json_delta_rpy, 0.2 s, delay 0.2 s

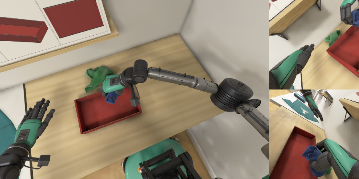R 525 122 121, 3 9 -100, 34 93 10, 24, tips 15 27 124, 21 65 125, 4 66 125, -13 61 122, -28 63 109. L 497 414 122, 27 -8 -96, -93 25 -28, 30, tips 56 -104 74, 26 -143 97, 4 -153 102, -17 -142 101, -39 -121 88. Base. Camera 300 103 676, 35 -14 -93, -38 -93 0

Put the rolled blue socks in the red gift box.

{"right": {"position": {"x": -8.3, "y": 25.7, "z": -10.3}, "rotation": {"roll": 0.3, "pitch": 0.1, "yaw": 4.8}, "grip": 0.24}}
